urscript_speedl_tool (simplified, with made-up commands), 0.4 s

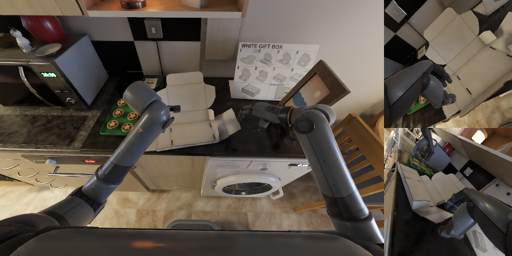R 230 449 375, -19 94 28, -70 -33 63, 49, tips 17 14 123, 26 79 125, 6 80 124, -13 40 67. L -117 452 363, 1 99 -14, 6 -14 -99, 29, tips 17 -24 124, 26 -69 125, 6 -69 125, -13 -40 67. Base. Head 1 52. Camera 590, 0 79 61, 100 0 0

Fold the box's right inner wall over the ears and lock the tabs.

right: speedl(in_tool([-0.014, -0.025, 0.023, 0.00, 0.12, 0.36]), a=5)
right: rq_move(38)
right: set_thumb([-0.001, -0.046, 0.000])
right: set_index([0.003, 0.043, 0.000])
right: set_middle([0.000, 0.046, 0.000])
right: set_ring([0.000, 0.000, 0.000])
left: speedl(in_tool([-0.101, -0.172, 0.065, -0.29, 0.38, -0.36]), a=5)
left: rq_move(179)
left: set_thumb([0.000, 0.000, 0.000])
left: set_index([0.000, 0.000, 0.000])
left: set_middle([0.000, 0.000, 0.000])
left: set_ring([0.000, 0.000, 0.000])
set_base([0.000, 0.000, 0.000])
set_head([0.00, 0.00])
